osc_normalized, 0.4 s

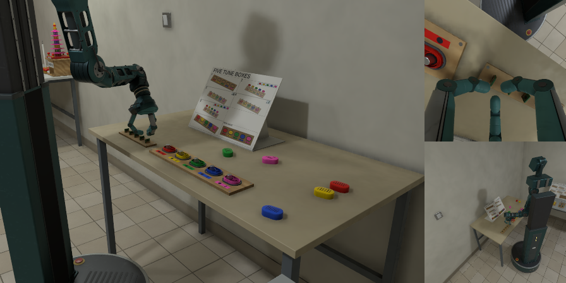R 238 245 41, 0 0 -100, -66 75 0, 22, tips 0 -19 136, 17 10 136, -17 10 136. Base. Camera 552 -1157 495, -4 95 -32, 100 4 0

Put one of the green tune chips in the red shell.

[-0.002, 0.001, -0.129, 0.000, 0.000, 0.000, 0.71, 0.000, 0.000, 0.000, 0.000, 0.000, 0.000, 0.000, 0.000, 0.000, 0.000, 0.000, 0.000]
